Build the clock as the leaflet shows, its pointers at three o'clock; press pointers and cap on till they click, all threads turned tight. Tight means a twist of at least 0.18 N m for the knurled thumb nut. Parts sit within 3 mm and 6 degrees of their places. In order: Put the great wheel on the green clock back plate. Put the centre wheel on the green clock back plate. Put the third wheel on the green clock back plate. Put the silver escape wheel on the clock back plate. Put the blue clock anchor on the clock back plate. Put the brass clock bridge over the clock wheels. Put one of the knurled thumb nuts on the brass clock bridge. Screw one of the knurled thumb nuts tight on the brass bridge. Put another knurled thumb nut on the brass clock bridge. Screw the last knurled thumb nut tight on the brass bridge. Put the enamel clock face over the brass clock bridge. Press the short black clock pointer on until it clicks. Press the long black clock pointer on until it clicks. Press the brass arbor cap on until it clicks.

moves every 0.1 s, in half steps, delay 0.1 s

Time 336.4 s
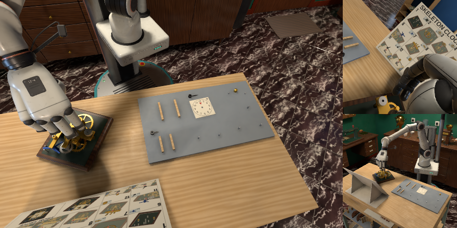C561 R435630314499600499563500423030t521541676i533592678m509592677r486557594l470555585e441537429

R521534495501456499500
R516536498500472497500
R507524501500488497500
R501508501
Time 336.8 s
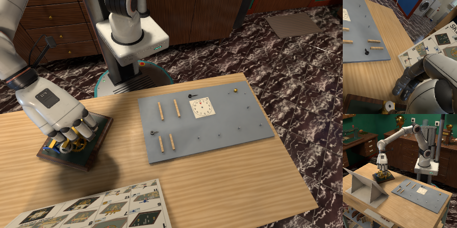C561 R439638312500600499583500444030t521541676i533592678m509592677r486557594l470555585e439541421

R500500503501500499500
hold
hold
hold
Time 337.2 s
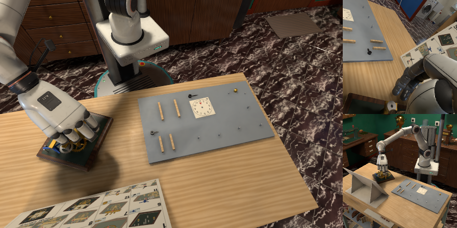C561 R439638313500600500583499444030t521541676i533592678m509592677r486557594l470555585e438541420

R500502500
R499508501
R500510503
R500510503
R501510501
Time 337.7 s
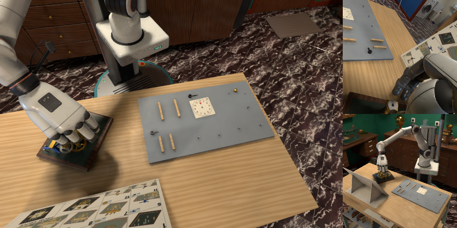C561 R439640313501600500583499444030t521541676i533592678m509592677r486557594l470555585e438542420

R501510501
R500508503
R500508503
R500506503
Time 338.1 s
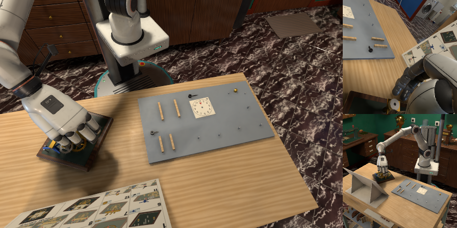C561 R439642313501600500583499444030t521541676i533592678m509592677r486557594l470555585e438542419

R501504501
hold
R500500500
hold
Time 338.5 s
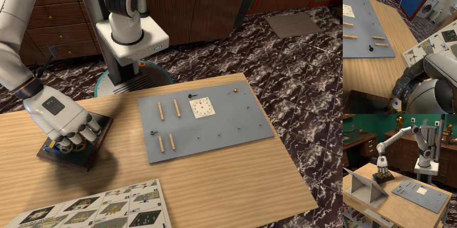C561 R439644312501600500583499444030t521541676i533592678m509592677r486557594l470555585e438542419

R500500503
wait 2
Rt500501500i500499500m500499500
Rt500504500i500497500m500496500
Ri500497500
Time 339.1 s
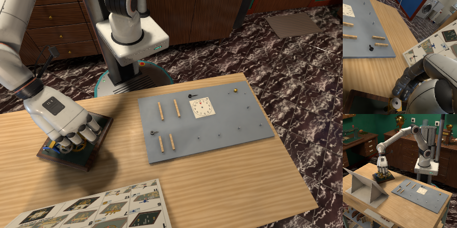C561 R439644313500600500583499444025t521543676i533590678m509589678r486557594l470555585e438542419

Rt500504500i500496500m500496500
Rt500504500i500496500m500496500
Ri500496500m500496500
Rt500501500i500496500m500496500
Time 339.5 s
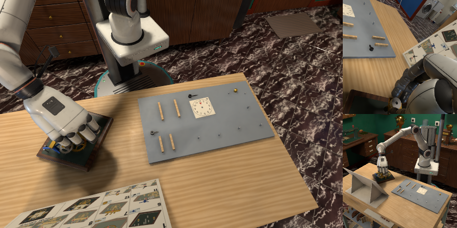C561 R439644313500600500583499444018t521546677i533586678m509584678r486557594l470555585e438542419

Rt500499500i500501500m500496500
Rt500504499i500499499m500499499
Rt501514496i499495498m500496497r500500497l500500497
Rt502519495i499492498m500494497r500500496l501500496
Rt501514496i499493498r500500496
Rt502516495i499492498m499493497r500500496l501501496
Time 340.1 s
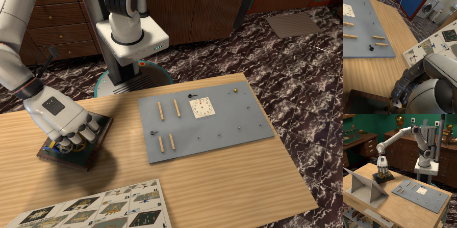C561 R439644313500600500583499444015t521548676i534585678m509583677r486557590l471555581e438542419

Rt502517495r500500496
Rm500492497r500501496l500501497
Rt502520494i498491497r500501496l500501497
Rt502521493i498490497m500491496r499501496l500501497
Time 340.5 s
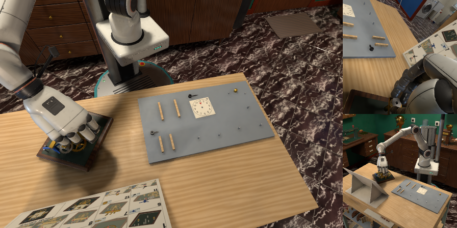C561 R439644313500600500583499444014t521548676i534584678m509583677r486558585l470557577e438542419

R501498501t503523492i498489496r499501496l500501497
Rl500501497
Rr500502498
Rr500502498l500501498
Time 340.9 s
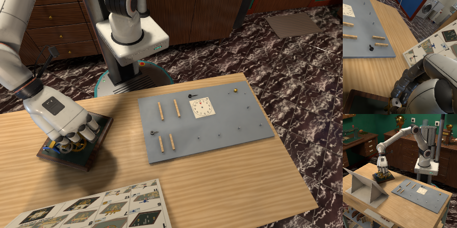C561 R439644313500600500583499444014t521548676i534584677m509583677r486560580l469559572e438542419

hold
hold
R501498501500510500500
R501498501500520500500
R501498501500526500500
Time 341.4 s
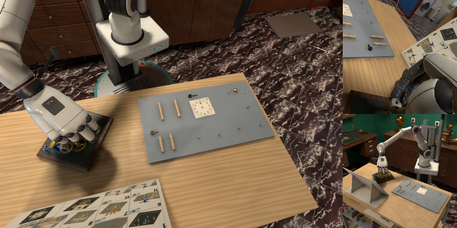C561 R439644313501600500577500437014t520548676i534584677m509583677r486560580l469559572e438541420

R501498501499526501500
R501498501499524501500
R501498501500524500500
R501498499499526499500t507523492m499489495r499501500
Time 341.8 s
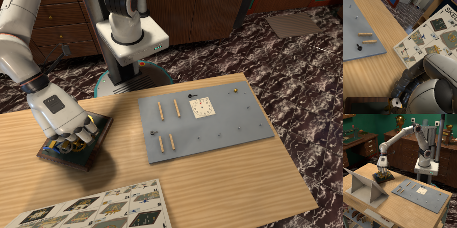C561 R439644313501600501564500423014t518548676i534583677m509584677r486560579l469559572e441539425

R501498499497526500500
R500498500499524501500t509523492
R501498501499524501500
R503498500499526501500
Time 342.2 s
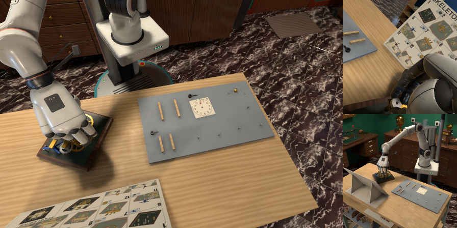C561 R439644313501600500549499413014t517548676i534583677m509584677r485561580l469559572e443537429

R503498500500526500500
R500496500500524500500t511524492
R501498501499524501500
R503498500499526501500
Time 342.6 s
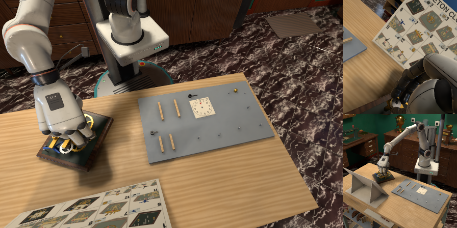C561 R439644313500600500535500406013t517548676i534583677m509582677r485561580l469559572e445536433

R504498501500526500500
R504498501500524500500t513524492
R503498500499524501500
R503498500499526501500
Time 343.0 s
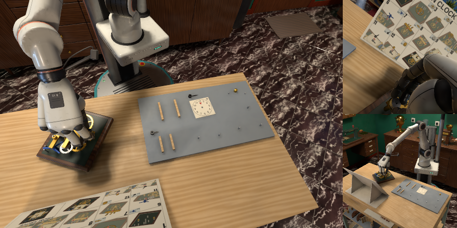C561 R439644313500600499515499401013t517548676i534583677m509581676r485561580l469559572e446534436

R503498500500526500500
R503498500501518501500t515524492i497490496m499492497
R503500500501512501500
R501500499499510501500t509523492
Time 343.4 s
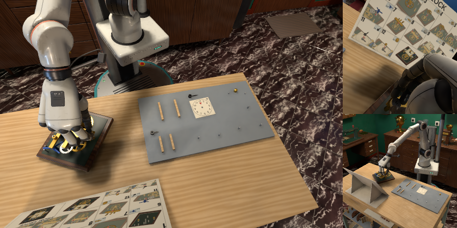C561 R439643313500600500504500400012t522549676i534582677m508582677r485561580l469559572e448534437

R501500499499510501500
R501500499500508500500
R500500500500508500500
R500500500500510500500
